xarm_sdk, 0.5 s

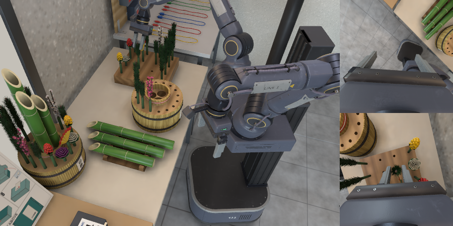R 535 -384 206, 22 38 -90, 86 -50 0, 30. L 296 403 433, 3 1 -100, 26 -97 0, 110. Base. Camera 465 936 1142, -6 -67 -74, -100 5 3
right.set_servo_cartesian([535.4, -384.2, 205.5, -179.9, -25.8, 59.7])
right.set_gripper_position(230)
left.set_servo_cartesian([295.9, 402.5, 432.9, -179.9, -1.9, 14.9])
left.set_gripper_position(850)
base.move(0.0, 0.0, 0.0)

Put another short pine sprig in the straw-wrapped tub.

right.set_servo_cartesian([531.5, -374.5, 288.5, -180.0, -25.8, 57.7])
right.set_gripper_position(201)
left.set_servo_cartesian([295.9, 402.5, 432.9, -180.0, -1.9, 14.9])
base.move(0.1, 0.0, 0.0)
